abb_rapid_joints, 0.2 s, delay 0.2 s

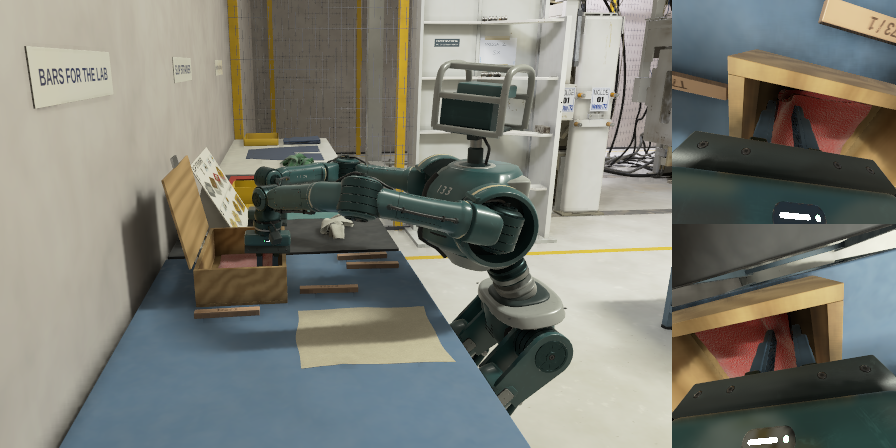R joints 92 37 -89 77 -90 92 -50, 558 -226 45, 4 0 -100, -100 0 -4, 23. L joints 105 6 -112 64 -69 78 -36, 554 15 44, 4 -1 -100, 100 1 4, 24. Torso joints 248. Base. Camera 502 1343 563, -9 -96 -28, -100 9 0
T_ROB_R: MoveAbsJ [92.5,37.5,-88.5,77.4,-90.3,91.8,-50.3], vmax, fine, tool0;
T_ROB_R: g_MoveTo 23.4;
T_ROB_L: MoveAbsJ [105.5,5.7,-111.7,63.6,-68.8,77.9,-36.2], vmax, fine, tool0;
T_ROB_L: g_MoveTo 23.6;
Set_torso [247.9];
Set_base [0.0,0.0,0.0];

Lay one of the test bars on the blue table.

T_ROB_R: MoveAbsJ [99.0,35.9,-87.9,74.3,-87.0,96.9,-51.6], vmax, fine, tool0;
T_ROB_R: g_MoveTo 27.8;
T_ROB_L: MoveAbsJ [110.3,5.1,-109.0,60.4,-66.4,83.8,-38.2], vmax, fine, tool0;
T_ROB_L: g_MoveTo 28.0;
Set_base [0.0,-0.2,0.0];
